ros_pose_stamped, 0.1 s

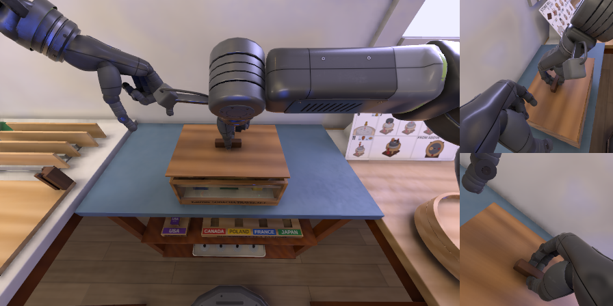R 505 5 163, 3 -1 -100, 100 -2 3, 11, tips 15 33 124, 24 59 125, 6 59 125, -10 43 56, -22 41 51. L 466 157 263, -19 -19 -96, -69 72 0, 41, tips 15 -8 125, 15 -85 126, 6 -44 75, -10 -40 66, -21 -39 59. Base. Head 0 32. Camera 203 2 430, 70 0 -72, 0 -100 0
right_pose: {position: {x: 0.5049, y: 0.0051, z: 0.1631}, orientation: {x: 0.713, y: 0.701, z: 0.010, w: 0.014}}
right_gripper: {position: 0.0110}
right_thumb: {thumb_x: 0.0149, thumb_y: 0.0333, thumb_z: 0.1240}
right_index: {index_x: 0.0237, index_y: 0.0593, index_z: 0.1253}
right_middle: {middle_x: 0.0059, middle_y: 0.0593, middle_z: 0.1252}
right_ring: {ring_x: -0.0098, ring_y: 0.0433, ring_z: 0.0555}
right_little: {little_x: -0.0220, little_y: 0.0414, little_z: 0.0506}
left_pose: {position: {x: 0.4658, y: 0.1566, z: 0.2629}, orientation: {x: 0.370, y: -0.919, z: 0.051, w: 0.124}}
left_gripper: {position: 0.0407}
left_thumb: {thumb_x: 0.0148, thumb_y: -0.0084, thumb_z: 0.1245}
left_index: {index_x: 0.0149, index_y: -0.0846, index_z: 0.1256}
left_middle: {middle_x: 0.0064, middle_y: -0.0436, middle_z: 0.0746}
left_ring: {ring_x: -0.0099, ring_y: -0.0402, ring_z: 0.0661}
left_little: {little_x: -0.0215, little_y: -0.0393, little_z: 0.0593}
base: {forward: 0.0000, left: 0.0000, turn_left: 0.000}
head: {pan: -0.002, tilt: 0.561}

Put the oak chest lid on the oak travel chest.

right_pose: {position: {x: 0.5050, y: 0.0046, z: 0.1600}, orientation: {x: 0.712, y: 0.702, z: 0.010, w: 0.013}}
right_gripper: {position: 0.0000}
right_thumb: {thumb_x: 0.0169, thumb_y: 0.0511, thumb_z: 0.1176}
right_index: {index_x: 0.0217, index_y: 0.0503, index_z: 0.1222}
right_middle: {middle_x: 0.0053, middle_y: 0.0503, middle_z: 0.1212}
right_ring: {ring_x: -0.0099, ring_y: 0.0427, ring_z: 0.0556}
right_little: {little_x: -0.0216, little_y: 0.0415, little_z: 0.0506}
left_pose: {position: {x: 0.4660, y: 0.1561, z: 0.2627}, orientation: {x: 0.370, y: -0.919, z: 0.050, w: 0.123}}
left_gripper: {position: 0.0404}
left_thumb: {thumb_x: 0.0146, thumb_y: -0.0088, thumb_z: 0.1244}
left_index: {index_x: 0.0148, index_y: -0.0848, index_z: 0.1256}
left_middle: {middle_x: 0.0057, middle_y: -0.0433, middle_z: 0.0739}
left_ring: {ring_x: -0.0099, ring_y: -0.0402, ring_z: 0.0662}
left_little: {little_x: -0.0214, little_y: -0.0394, little_z: 0.0593}
base: {forward: -0.0001, left: 0.0000, turn_left: 0.000}
head: {pan: -0.003, tilt: 0.559}
